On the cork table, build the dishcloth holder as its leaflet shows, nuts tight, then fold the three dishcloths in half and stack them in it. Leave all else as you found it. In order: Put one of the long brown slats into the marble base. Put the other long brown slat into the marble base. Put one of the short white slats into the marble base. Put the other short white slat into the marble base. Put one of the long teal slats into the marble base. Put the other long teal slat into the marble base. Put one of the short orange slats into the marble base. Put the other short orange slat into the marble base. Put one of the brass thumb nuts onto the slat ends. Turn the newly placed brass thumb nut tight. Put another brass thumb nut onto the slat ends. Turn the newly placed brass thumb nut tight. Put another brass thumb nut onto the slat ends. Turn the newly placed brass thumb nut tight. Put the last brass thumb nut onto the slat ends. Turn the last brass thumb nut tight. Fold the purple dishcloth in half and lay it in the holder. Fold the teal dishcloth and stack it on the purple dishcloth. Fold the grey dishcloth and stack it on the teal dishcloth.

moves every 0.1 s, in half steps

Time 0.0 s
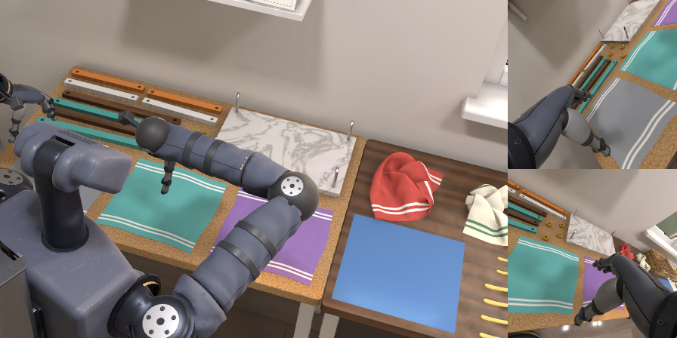C543 R483792550500600500564500577096t515488623i521606624m504606625r487607622l472604602e537742489 L391797591500600500436500423096t515512623i521394624m504394625r487393622l472396602e319747516

hold
B504500500
B514500500
B527500500
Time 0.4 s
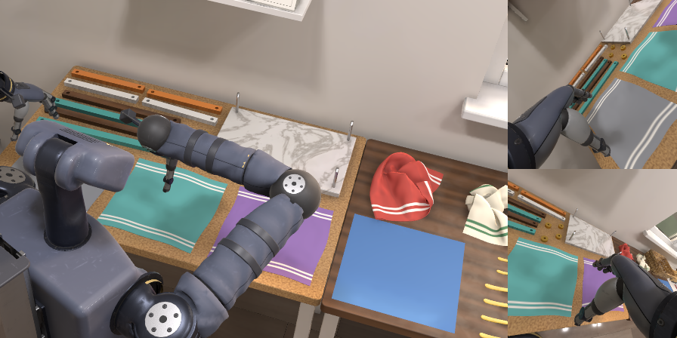C543 R485791552500600500564499577096t515488623i521606624m504606625r487607622l472604602e538742491 L393796593500600500436501423096t515512623i521394624m504394625r487393622l472396602e320747518

B540500500
B550500500
B557500500
B560500500
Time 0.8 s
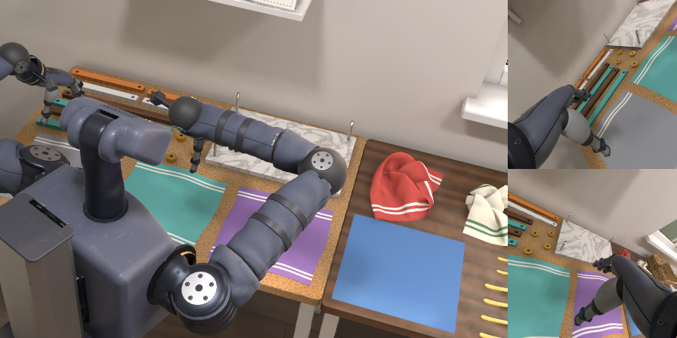C543 R500791570500600500564500577096t515488623i521606624m504606625r487607622l472604602e552742506 L408797611500600500436500423096t515512623i521394624m504394625r487393622l472396602e334747534

B560500500
B556500500
B550500500
B540500500
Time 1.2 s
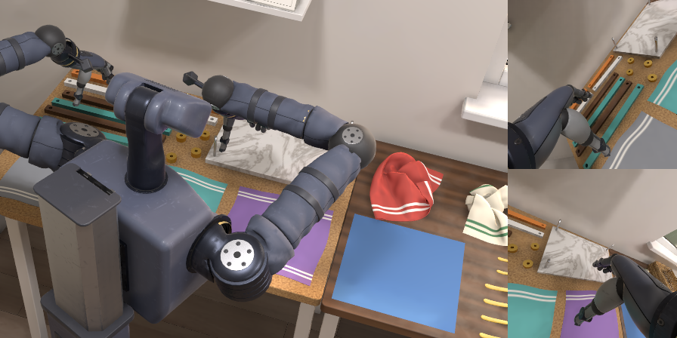C543 R516792589500600500564500577096t515488623i521606624m504606625r487607622l472604602e567742525 L424797629500600500436500423096t515512623i521394624m504394625r487393622l472396602e349747553

B528500500
B514500500
hold
hold
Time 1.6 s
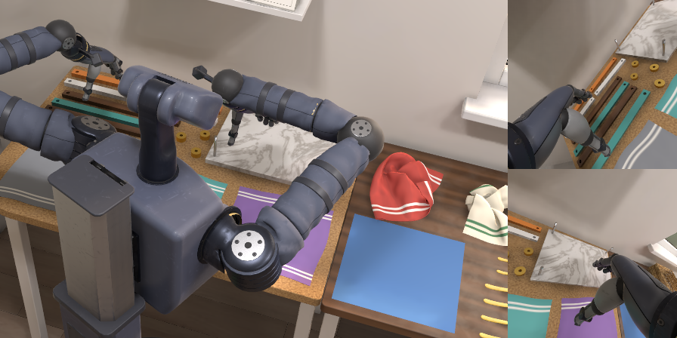C543 R519792593500600500564500577096t515488623i521606624m504606625r487607622l472604602e572742531 L427797633500600500436500423096t515512623i521394624m504394625r487393622l472396602e354747559

hold
hold
R504502501 Lt500499500i500501500m500501500r500501500l500501500
R510502490500496500500 L502504504500498500500t500491501i500509501m500509500r500509500l500507504
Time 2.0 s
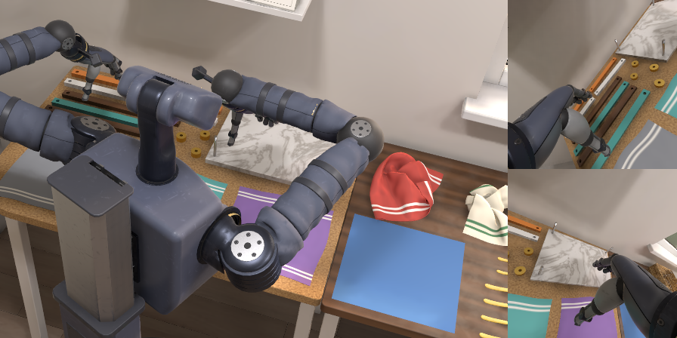C543 R519792592500600500564500577096t515488623i521606624m504606625r487607622l472604602e572742531 L427797633500600500436500423096t515511623i521396625m504394625r487394622l472397603e354747559

R519502477500492500500 L501508508500496500500t500489501i500513501m500512500r500512500l500508504
R533504465500488500500 L506516515500494500500t500485501i500514501m500512500r500512500
R545508456500484500500 L508522522500492500500t500487500i500512500m500512500r500512500l501507503
R555510447500480500500 L509526527500488500500t500487500i500512500m500512500r500512500l501508503
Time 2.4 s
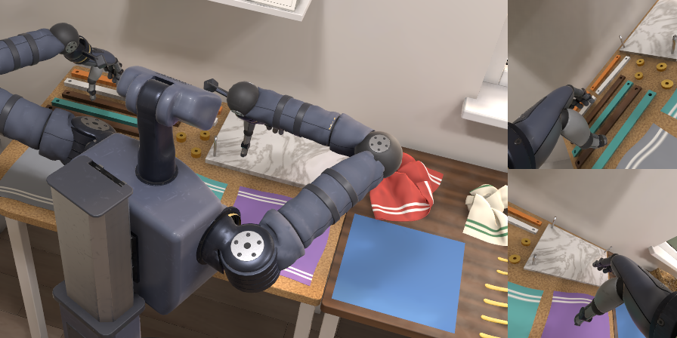C543 R527793584500600500555500583096t515488623i521606624m504606625r487607622l472604602e581744522 L428801637500600500440500420068t515494624i521413626m504410625r488410622l472406607e355747562

R561510439499478502500 L509528530500486500500t500487500i500511500m500512500r500512500l500515503
R564510433499478502500 L510530529502488501500t500487500i500512500m500512500r500512500l500516501
R564512433500476500500 L510530529502488501500t500489500i500512500m500512500r500512500l500512500
R564512436500476500500 L509530530500488500500t500491500i500506500m500511500r500511500l500509499
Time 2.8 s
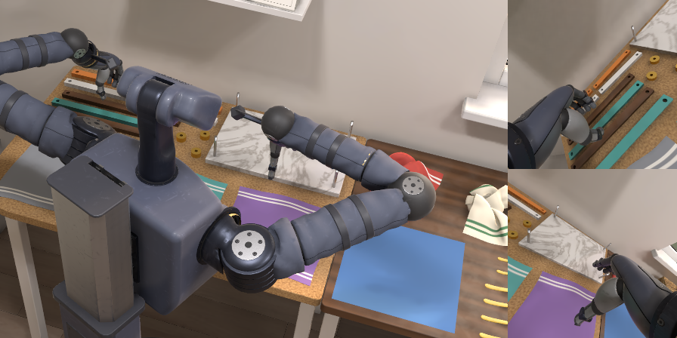C543 R541795570500600500540500592096t515488623i521606624m504606625r487607622l472604602e595749501 L430808644500600500449499414039t515480624i521427626m504425625r488425622l473423609e357747570

R563510437498478499500 L508530532500486500500t500498500i500505500m500505500r500505500l500505500
R563510437498478499500 L508530532502486501500t500498500m500503500r500503500
R564510436500476500500 L509530530502488501500t500499500i500504500
R565510434499476502500 L509530530501488498500t501490498i500506499m500503499
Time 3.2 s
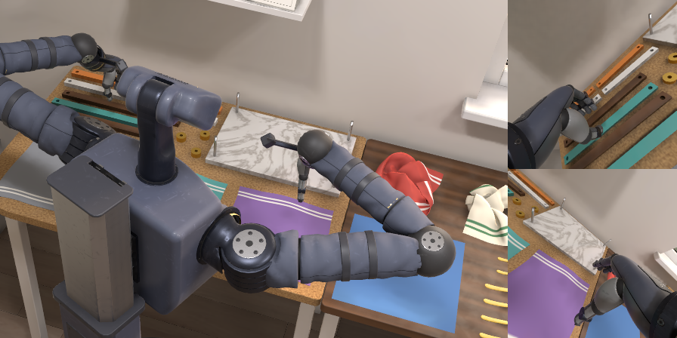C543 R556798556500600500523500597096t515488623i521606624m504606625r487607622l472604602e601757473 L432815651500600500457499410032t515477624i521431626m504430625r488429622l472427609e359750579

R564510436499476502500 L509530530500486500500t500499500i500499500m500501500
R563510437500476500500 L509530530500486500500i500498500
R563512437498478499500 L508530532502488501500
R556510442498480499500 L506528528502490501500
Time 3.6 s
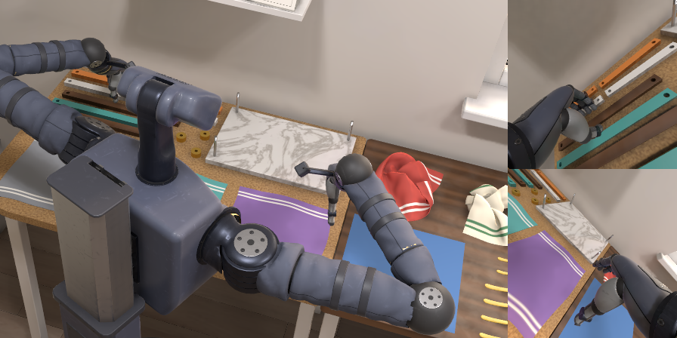C543 R569800542500600500506500600096t515488623i521606624m504606625r487607622l472604602e597764446 L434821658500600500466499406030t515476624i521430625m504430625r488430622l472428609e362755586

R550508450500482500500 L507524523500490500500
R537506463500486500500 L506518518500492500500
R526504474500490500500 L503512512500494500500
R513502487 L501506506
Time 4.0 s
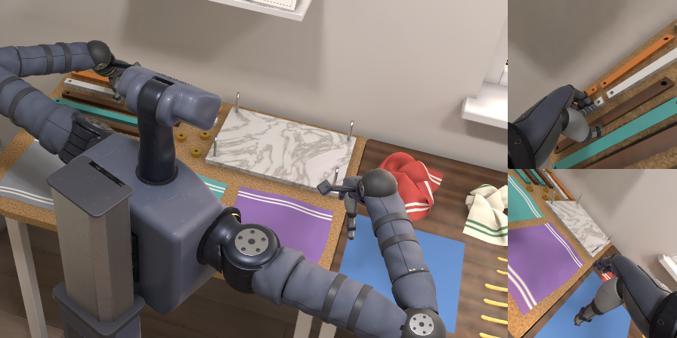C543 R577801535500600500497500600096t515488623i521606624m504606625r487607622l472604602e592767434 L435825661500600499471499404031t515476624i521430625m504430625r488430622l472428609e364758591

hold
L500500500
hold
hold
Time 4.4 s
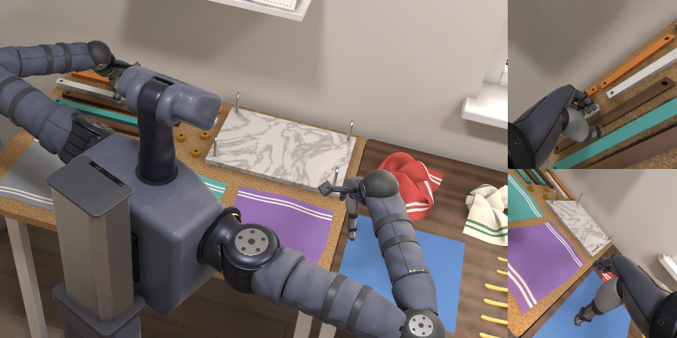C543 R577801535500600500497500600096t515488623i521606624m504606625r487607622l472604602e591767433 L435825661500600499471499404031t515476624i521430625m504430625r488430622l472428609e364758591

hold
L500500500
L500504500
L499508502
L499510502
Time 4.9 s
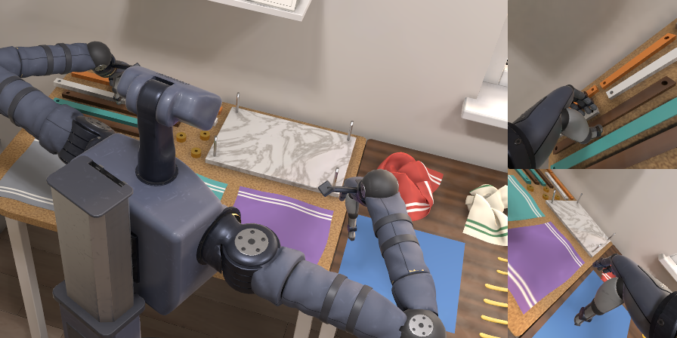C543 R577801535500600500497500600096t515488623i521606624m504606625r487607622l472604602e591767433 L435826661500600499471499404031t515476624i521430625m504430625r488430622l472428609e365759591

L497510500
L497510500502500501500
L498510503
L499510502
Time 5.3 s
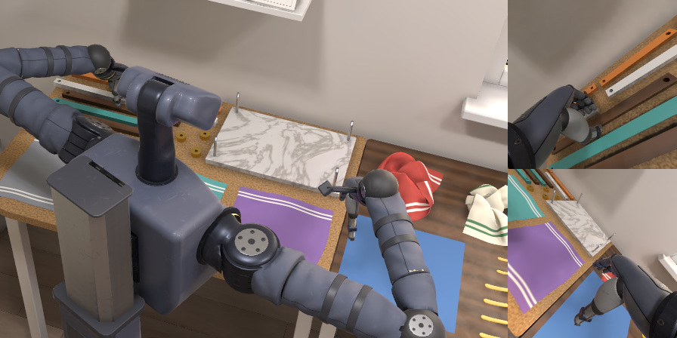C543 R577801535500600500497500600096t515488623i521606624m504606625r487607622l472604602e591767433 L434828662499600500471500404031t515476624i521430625m504430625r488430622l472428609e365759591

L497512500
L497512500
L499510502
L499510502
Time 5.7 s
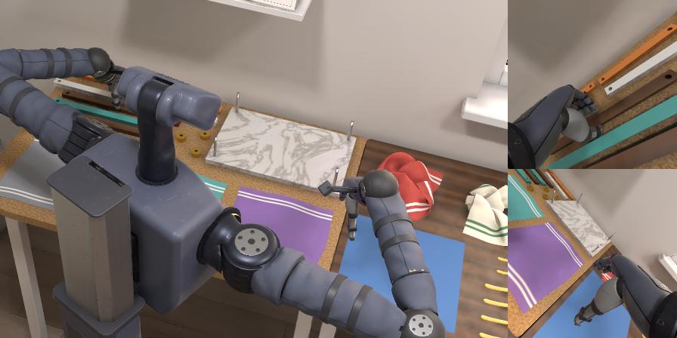C543 R577801535500600500497500600096t515488623i521606624m504606625r487607622l472604602e591767433 L434831662499600500471500404031t515476624i521430625m504430625r488430622l472428609e365759592

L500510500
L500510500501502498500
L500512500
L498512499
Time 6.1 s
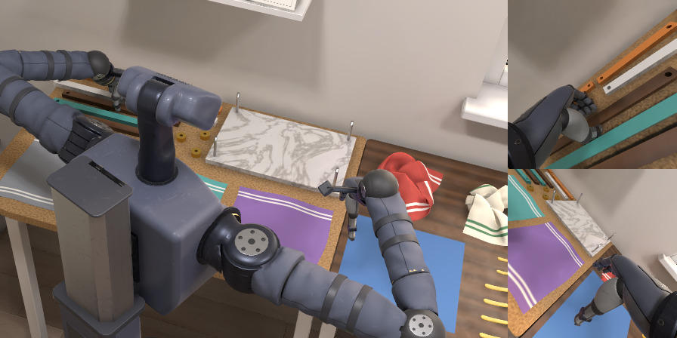C543 R577801535500600500497500600096t515488623i521606624m504606625r487607622l472604602e591767433 L434833662500600501470501405030t515476624i521430625m504431625r488430622l472428609e365759592

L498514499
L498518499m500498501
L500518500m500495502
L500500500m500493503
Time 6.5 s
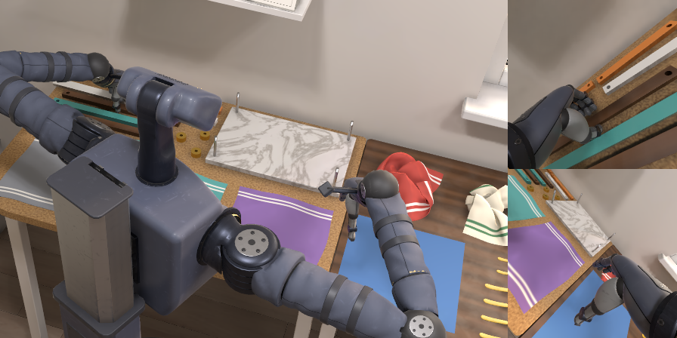C543 R577801534500600500497500600096t515488623i521606624m504606625r487607622l472604602e591767433 L434833662500600502470502404028t515476624i521430625m504435623r488431621l472428609e365759592

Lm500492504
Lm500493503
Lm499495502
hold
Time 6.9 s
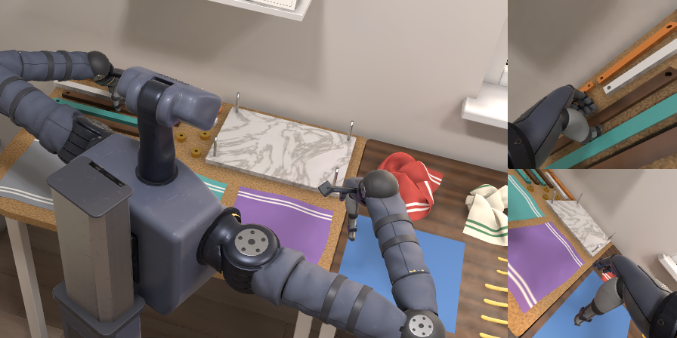C543 R577801535500600500497500600096t515488623i521606624m504606625r487607622l472604602e591767433 L434833662500600501471501404031t515476624i521430625m504430625r488430622l472428609e365759592

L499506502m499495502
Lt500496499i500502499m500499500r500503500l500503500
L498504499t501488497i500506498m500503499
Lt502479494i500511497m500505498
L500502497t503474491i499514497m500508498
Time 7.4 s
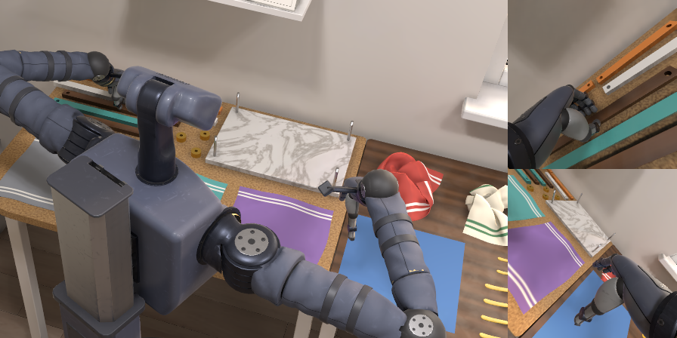C543 R577801535500600500497500600096t515488623i521606624m504606625r487607622l472604602e591767433 L434833662500600501470501404011t516463621i521438623m504434624r488433622l472430609e365759592

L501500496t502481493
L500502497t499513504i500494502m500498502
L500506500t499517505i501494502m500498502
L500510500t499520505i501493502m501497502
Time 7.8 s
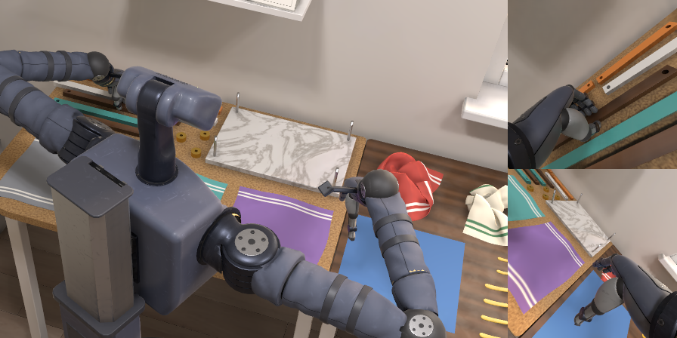C543 R577801535500600500497500600096t515488623i521606624m504606625r487607622l472604602e591767433 L434833662500600501471501404022t515472624i521436625m504434625r488433622l472430609e365759592

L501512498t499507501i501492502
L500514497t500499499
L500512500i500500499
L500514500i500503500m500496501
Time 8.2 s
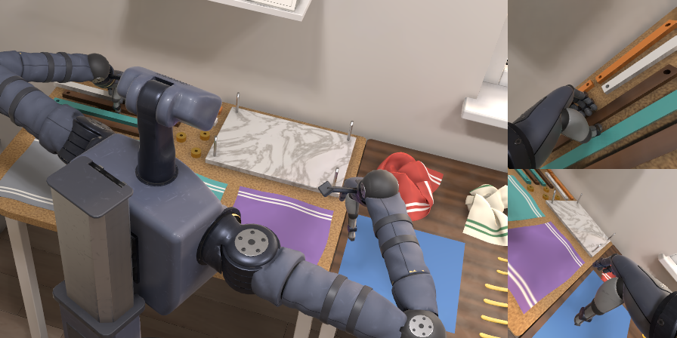C543 R577801535500600500497500600096t515488623i521606624m504606625r487607622l472604602e591767433 L434834662500600501470501404026t515474624i521431626m505436625r488433622l472430609e365759592

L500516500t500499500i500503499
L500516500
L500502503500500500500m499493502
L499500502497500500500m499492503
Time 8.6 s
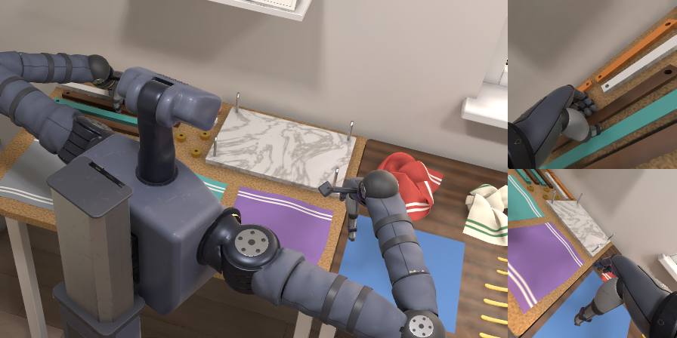C543 R577801535500600500497500600096t515488623i521606624m504606625r487607622l472604602e591767433 L434834662500600502471502404025t515473624i521433625m504433625r488433622l472430609e365759592

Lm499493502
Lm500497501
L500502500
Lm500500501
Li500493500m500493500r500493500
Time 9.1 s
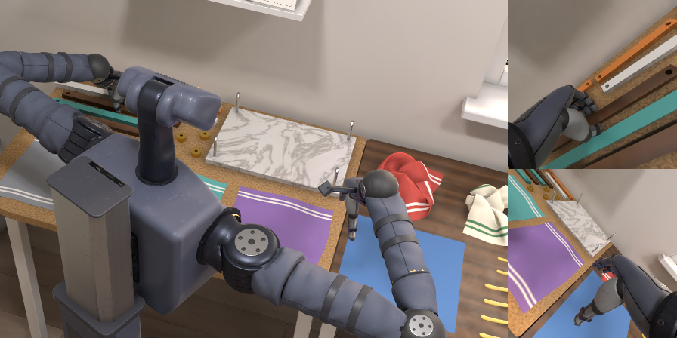C543 R577801535500600500497500600096t515488623i521606624m504606625r487607622l472604602e591767433 L434834662500600501471501404027t515473624i521433625m504430626r488433622l472430609e365759592

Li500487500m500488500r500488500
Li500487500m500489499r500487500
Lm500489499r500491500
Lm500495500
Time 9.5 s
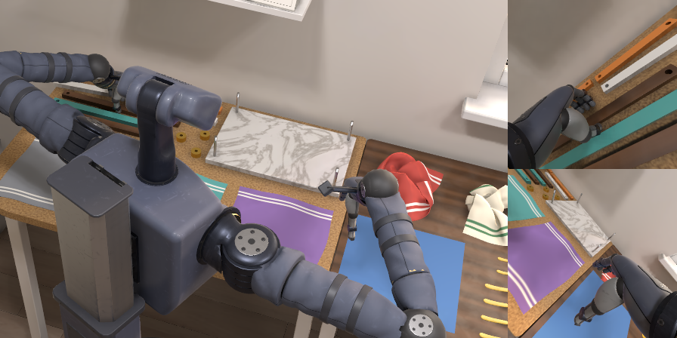C543 R577801535500600500497500600096t515488623i521606624m504606625r487607622l472604602e591767433 L434835662500600501471501404039t515473624i521420625m504419625r488420622l472430609e365759592

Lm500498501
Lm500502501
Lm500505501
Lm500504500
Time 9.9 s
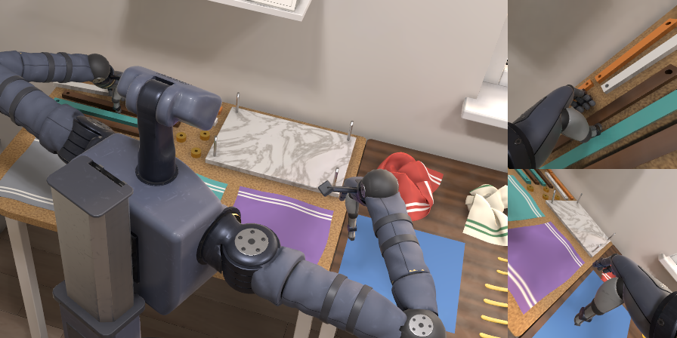C543 R577801535500600500497500600096t515488623i521606624m504606625r487607622l472604602e591767433 L434834662500600501471501404039t515474624i521419625m504419626r488418622l472430609e365759592

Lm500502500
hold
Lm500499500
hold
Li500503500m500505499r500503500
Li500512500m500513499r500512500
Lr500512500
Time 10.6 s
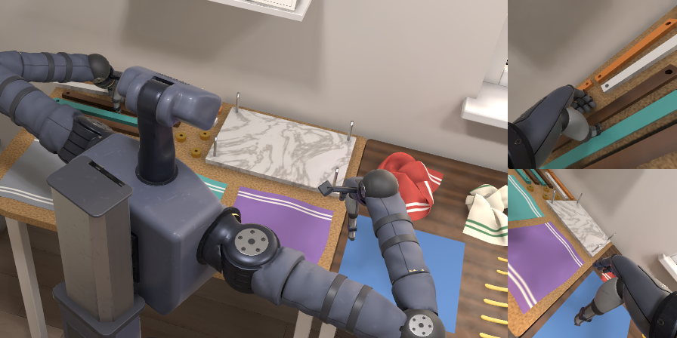C543 R577801535500600500497500600096t515488623i521606624m504606625r487607622l472604602e591767433 L434834662500600501471501404032t515474624i521426625m504428626r487425622l472430609e365759592

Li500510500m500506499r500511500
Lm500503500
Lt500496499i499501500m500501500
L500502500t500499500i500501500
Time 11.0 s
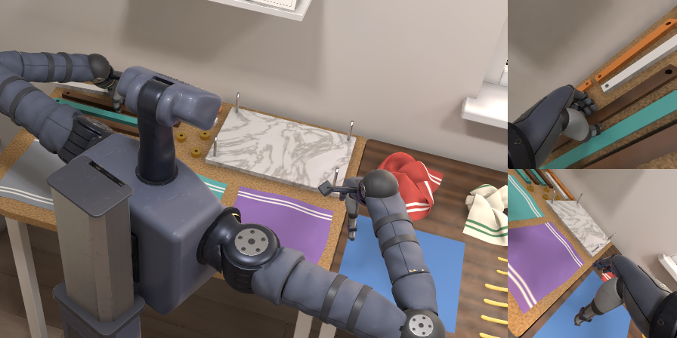C543 R577801535500600500497500600096t515488623i521606624m504606625r487607622l472604602e591767433 L434834662500600501471501404025t515472624i521432625m504432625r488433622l472430609e365759592

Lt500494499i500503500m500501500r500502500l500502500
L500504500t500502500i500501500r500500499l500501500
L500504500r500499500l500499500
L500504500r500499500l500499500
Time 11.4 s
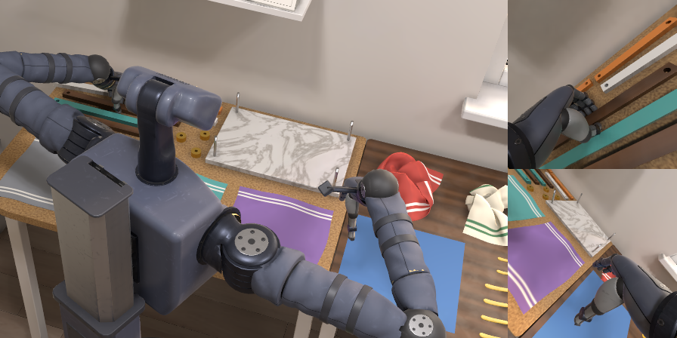C543 R577801535500600500497500600096t515488623i521606624m504606625r487607622l472604602e591767433 L434835662500600501471501404024t515473624i521434625m504433625r488433621l472431609e365760592

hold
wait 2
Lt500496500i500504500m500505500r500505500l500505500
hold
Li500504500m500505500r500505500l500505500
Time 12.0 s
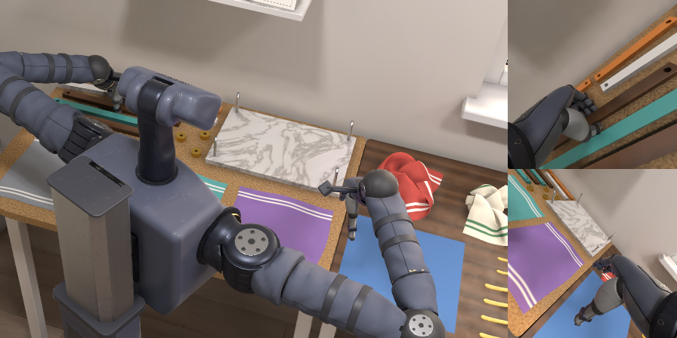C543 R577801535500600500497500600096t515488623i521606624m504606625r487607622l472604602e591767433 L434836662500600501471501404020t515471624i521436625m504436626r488436622l472434609e365760592

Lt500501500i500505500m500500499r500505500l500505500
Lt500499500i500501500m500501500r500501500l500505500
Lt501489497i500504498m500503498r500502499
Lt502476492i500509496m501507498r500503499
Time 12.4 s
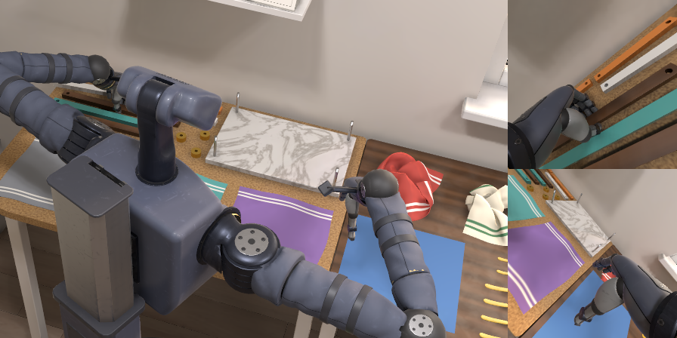C543 R577801535500600500497500600096t515488623i521606624m504606625r487607622l472604602e591767433 L434835662500600501471501404019t515472624i521438625m504437625r487438622l472440609e365760592

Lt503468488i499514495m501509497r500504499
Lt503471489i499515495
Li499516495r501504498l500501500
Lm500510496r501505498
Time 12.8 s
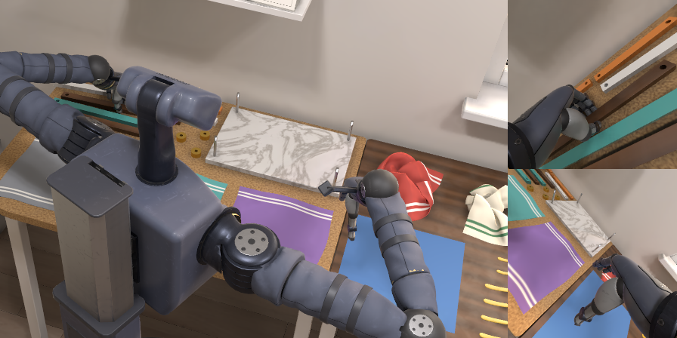C543 R577801535500600500497500600096t515488623i521606624m504606625r487607622l472604602e591767433 L434835662500600501471501404016t516469624i521437625m504438625r487438622l472440609e365760592

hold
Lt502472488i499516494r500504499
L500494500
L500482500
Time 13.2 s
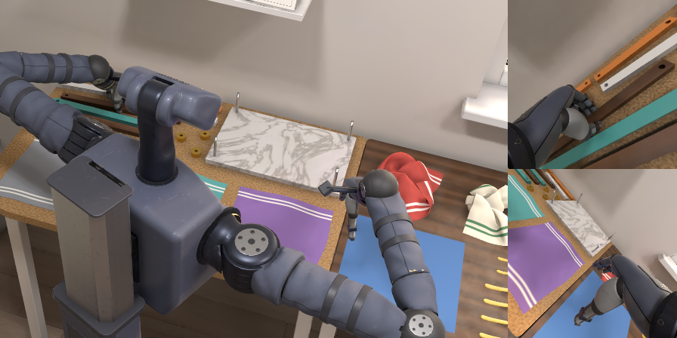C543 R577801535500600500497500600096t515488623i521606624m504606625r487607622l472604602e591767433 L434835662500600501470501404016t516469624i520437625m504438625r487439622l472441609e365760592

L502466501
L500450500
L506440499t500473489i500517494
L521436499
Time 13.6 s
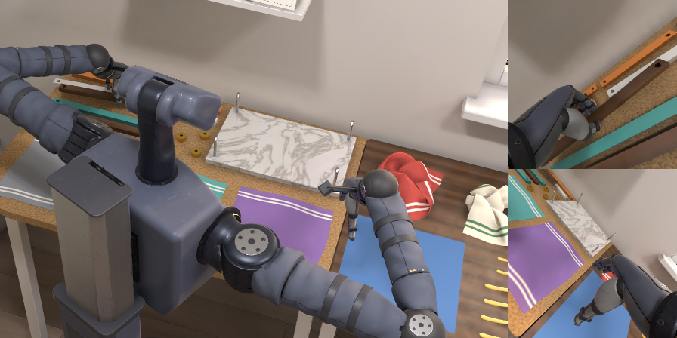C543 R577801535500600500497500600096t515488623i521606624m504606625r487607622l472604602e591767433 L434825662500600501471501404016t517468624i520437625m504438625r487440621l472441609e364758590

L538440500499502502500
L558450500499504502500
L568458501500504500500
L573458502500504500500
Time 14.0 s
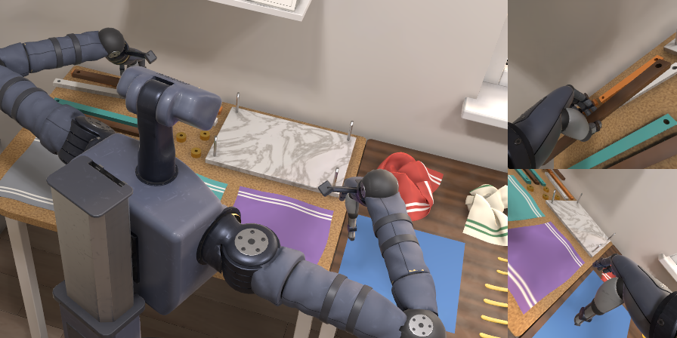C543 R577801535500600500497500600096t515488623i521606624m504606625r487607622l472604602e591767433 L446814662500600500469500405016t517468624i521437625m504438625r487440621l472441609e368763597

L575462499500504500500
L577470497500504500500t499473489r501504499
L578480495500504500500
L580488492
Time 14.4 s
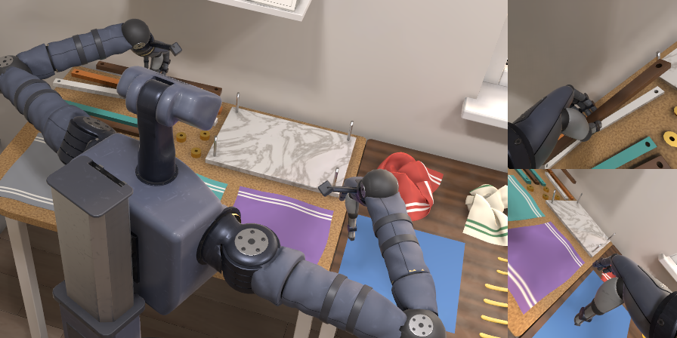C543 R577801535500600500497500600096t515488623i521606624m504606625r487607622l472604602e591767433 L463807661500600500466500406016t516468624i521437625m504438625r488440622l472441609e380774609

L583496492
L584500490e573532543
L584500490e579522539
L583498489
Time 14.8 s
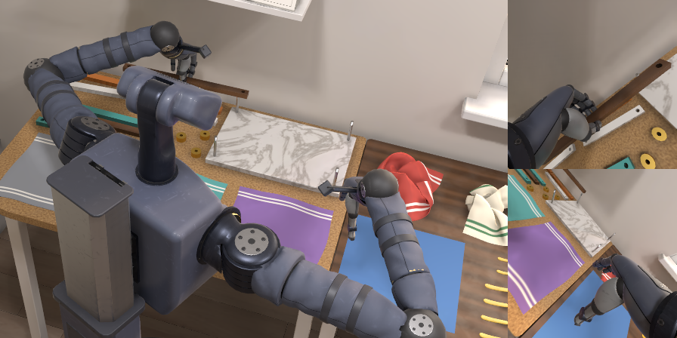C543 R577801535500600500497500600096t515488623i521606624m504606625r487607622l472604602e591767433 L481807660500600500466500406016t516468624i521437625m504438625r488440622l472441609e397781619

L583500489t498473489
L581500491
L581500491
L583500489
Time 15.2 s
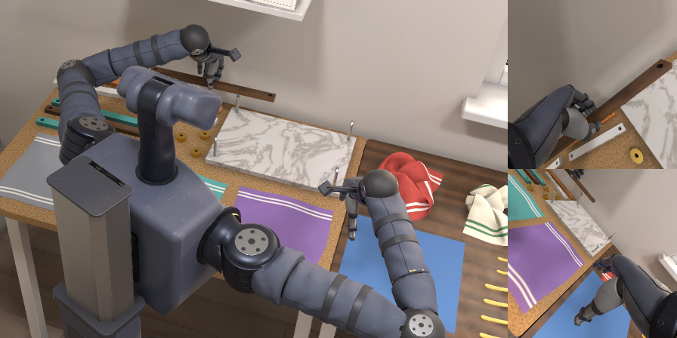C543 R577801535500600500497500600096t515488623i521606624m504606625r487607622l472604602e591767433 L499807658500600500466500406016t516469624i521437625m504438625r488439622l472441609e415786625

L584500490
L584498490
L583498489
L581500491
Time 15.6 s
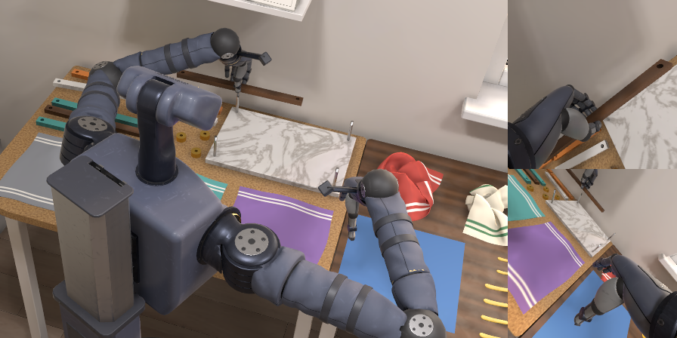C543 R577801535500600500497500600096t515488623i521606624m504606625r487607622l472604602e591767433 L518807656500600500466500406016t516469624i521437625m504438625r488439622l472441609e434787626

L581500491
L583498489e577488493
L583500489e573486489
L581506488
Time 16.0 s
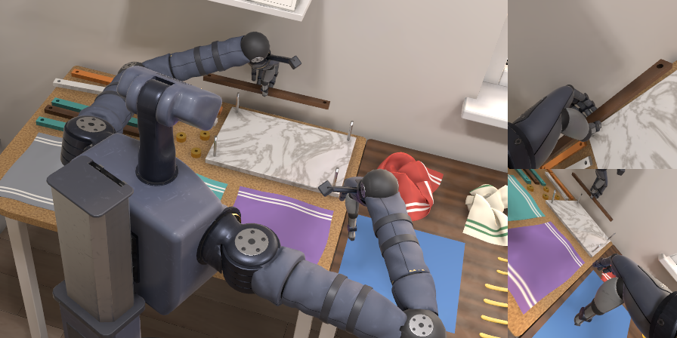C543 R577801535500600500497500600096t515488623i521606624m504606625r487607622l472604602e591767433 L536807654499600500466500406016t516469624i521437625m504438625r488439622l472441609e451785625

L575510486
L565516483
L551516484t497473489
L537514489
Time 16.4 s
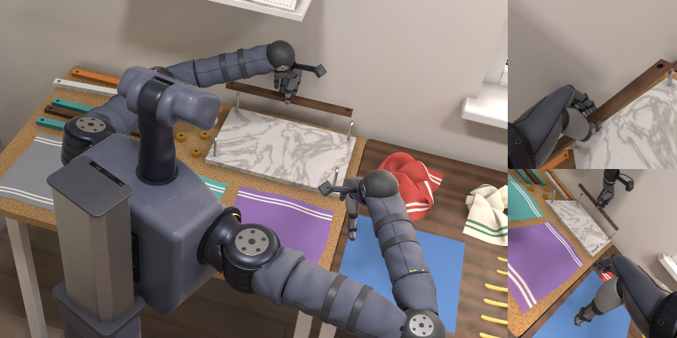C543 R577801535500600500497500600096t515488623i521606624m504606625r487607622l472604602e591767433 L551810651499600500465500406016t516469624i521437625m504438625r488439622l472441609e464784621

L523508493
hold
hold
hold
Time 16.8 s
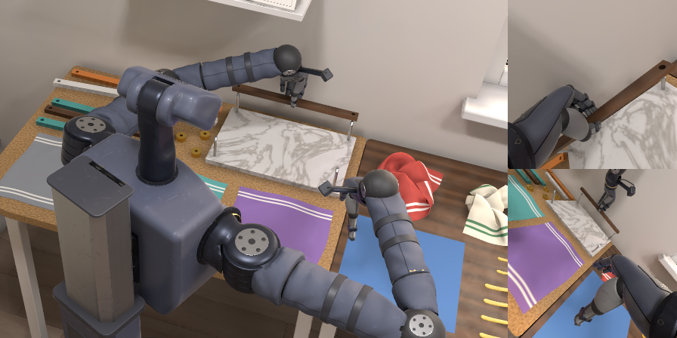C543 R577801535500600500497500600096t515488623i521606624m504606625r487607622l472604602e591767433 L554811650500600500466500406016t515469624i521437625m504438625r488439622l472441609e467785619

hold
L501502498
L501504498
L501504498500502500500
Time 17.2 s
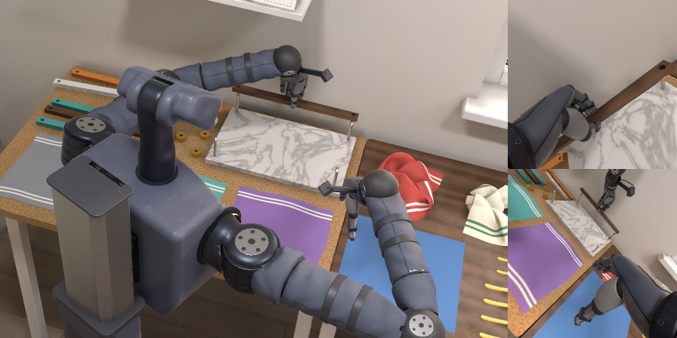C543 R577801535500600500497500600096t515488623i521606624m504606625r487607622l472604602e591767433 L554812650500600500466500406016t515469624i521437625m504438625r488439622l472441609e467785619

L500504500
hold
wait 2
L500500500
L500502500
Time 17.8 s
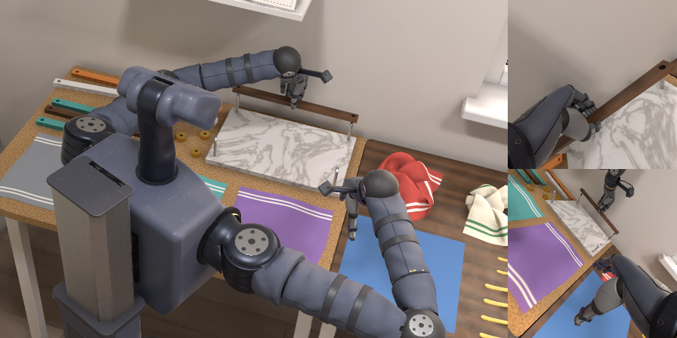C543 R577801535500600500497500600096t515488623i521606624m504606625r487607622l472604602e591767433 L554812650500600500465500406016t515469624i521437625m504438625r488439622l472441609e467785619

L500504500
L500506500
L500506500
L500506500
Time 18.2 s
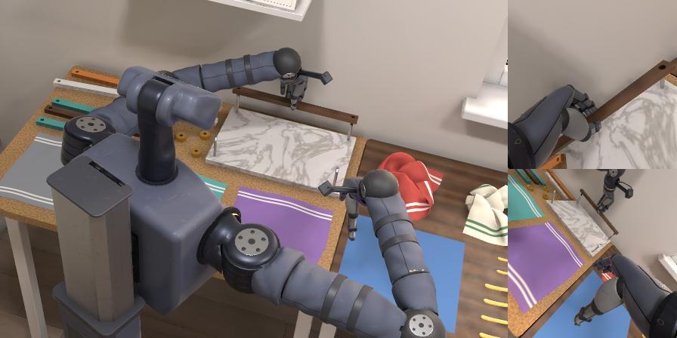C543 R577801535500600500497500600096t515488623i521606624m504606625r487607622l472604602e591767433 L554814650500600500465500406016t515469624i521437625m504438625r488439622l472441609e467786619

L500506500
L500506500
L500506500
L500506500
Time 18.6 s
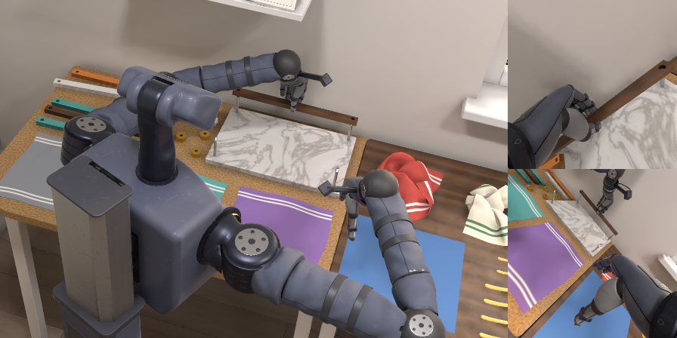C543 R577801535500600500497500600096t515488623i521606624m504606625r487607622l472604602e591767433 L554815650500600500465500406016t515469624i521437625m504438625r488439622l472441609e467787619

L500506500
L500506500
L498504499
hold
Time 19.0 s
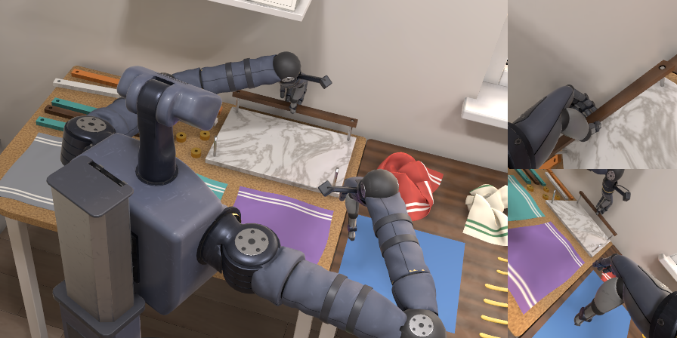C543 R577801535500600500497500600096t515488623i521606624m504606625r487607622l472604602e591767433 L554817650500600500465500406016t515469624i521437625m504438625r488439622l472441609e467787619

L500500500
hold
hold
L500502500
L500506500
